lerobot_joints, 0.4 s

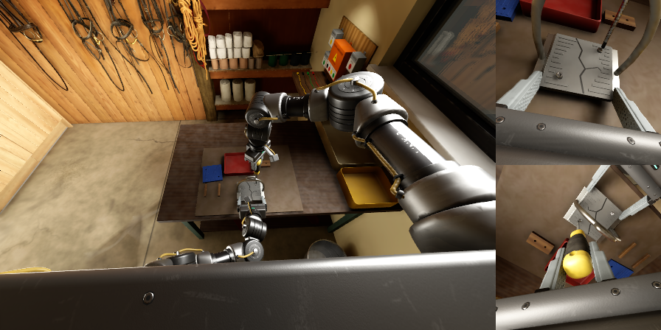R joints 85 3 -111 75 -68 0 112, 544 -60 205, 1 0 -100, -77 63 -1, 32. L joints 12 -7 -78 62 61 -38 -154, 457 -34 34, 82 1 -57, 1 -100 0, 101. Torso joints 934. Base. Head -2 55. Camera 120 -3 819, 57 -2 -82, -4 -100 0
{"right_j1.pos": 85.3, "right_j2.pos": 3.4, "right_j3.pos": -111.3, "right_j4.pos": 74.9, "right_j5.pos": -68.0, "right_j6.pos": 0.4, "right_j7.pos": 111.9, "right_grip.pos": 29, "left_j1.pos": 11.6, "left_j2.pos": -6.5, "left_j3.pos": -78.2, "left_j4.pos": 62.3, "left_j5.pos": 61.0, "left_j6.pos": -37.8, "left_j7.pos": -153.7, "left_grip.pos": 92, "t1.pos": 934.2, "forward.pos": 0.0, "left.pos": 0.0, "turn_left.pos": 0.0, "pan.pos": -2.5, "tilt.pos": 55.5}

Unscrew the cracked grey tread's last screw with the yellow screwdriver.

{"right_j1.pos": 88.8, "right_j2.pos": 1.8, "right_j3.pos": -120.5, "right_j4.pos": 77.3, "right_j5.pos": -59.7, "right_j6.pos": 5.2, "right_j7.pos": 60.9, "right_grip.pos": 0, "left_j1.pos": 11.7, "left_j2.pos": -6.6, "left_j3.pos": -78.1, "left_j4.pos": 62.2, "left_j5.pos": 60.8, "left_j6.pos": -37.7, "left_j7.pos": -153.6, "left_grip.pos": 83, "t1.pos": 934.0, "forward.pos": 0.0, "left.pos": 0.0, "turn_left.pos": 0.0, "pan.pos": -2.5, "tilt.pos": 55.4}
